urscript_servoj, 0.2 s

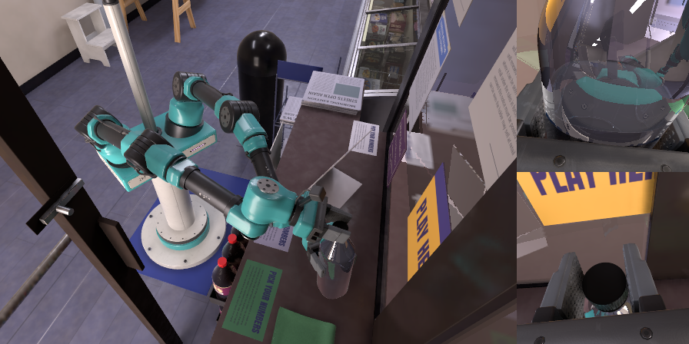R joints -10 67 33 -129 -21 -76, 983 -1 1203, 83 52 -21, 54 -84 3, 37. L joints -15 73 44 -18 -25 -7, 1002 -3 1060, 92 -37 8, -37 -93 -7, 79. Camera 1132 -396 1801, -49 46 -74, 67 74 1
servoj([-0.1702, 1.1638, 0.5733, -2.2499, -0.3608, -1.3274]) # right
rq_move(154) # right
servoj([-0.2614, 1.2782, 0.7595, -0.3066, -0.4337, -0.1220]) # left
rq_move(40) # left

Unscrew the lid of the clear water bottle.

servoj([-0.1638, 1.1830, 0.5257, -2.2835, -0.4065, -1.2989]) # right
rq_move(135) # right
servoj([-0.2601, 1.2783, 0.7631, -0.3105, -0.4476, -0.1118]) # left
rq_move(66) # left
